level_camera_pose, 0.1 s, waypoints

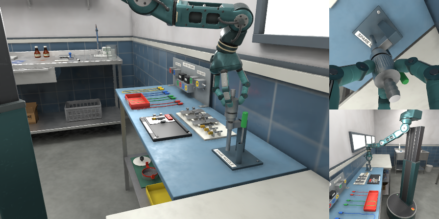R 203 219 713, 17 96 -23, 57 -28 -78, 32, tips 0 -24 152, 22 13 152, -20 12 151. Base. Camera 406, 0 32 95, 100 0 0
R551555428517596477557472422032t500500500i500500500m500500500 B500500500

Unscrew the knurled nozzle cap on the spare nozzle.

R551554428526596488587471461018t500523488i469482480m529484482
